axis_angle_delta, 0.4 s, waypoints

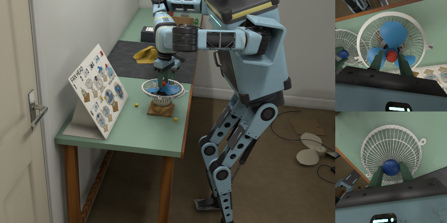R 316 -163 54, 0 -1 -100, 85 -53 0, 45. L 378 48 148, 0 0 -100, 66 75 0, 42. Base. Camera 733 1821 991, -19 -86 -48, -98 18 6

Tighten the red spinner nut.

right position: 0.1 0.0 3.5; rotation: 0.00 0.00 -1.00 5.9; gripper: 3.5
left position: 0.0 0.0 0.8
base: 0.0 0.0 0.0
